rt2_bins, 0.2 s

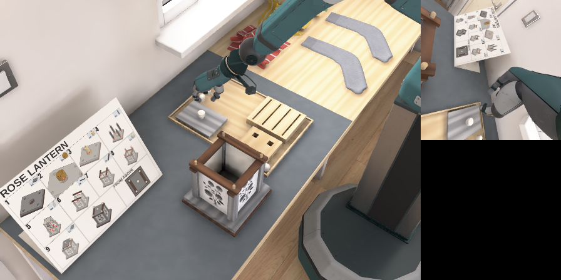R 382 -570 220, -13 -21 -97, 71 -70 6, 15, tips 15 26 124, 15 68 125, 7 43 75. Base. Camera 1123 52 1197, -49 -40 -77, -63 78 -1

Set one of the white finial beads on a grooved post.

0 102 103 129 136 121 103 215 128 128 128 128 128 128 128 128 128 128 128 128
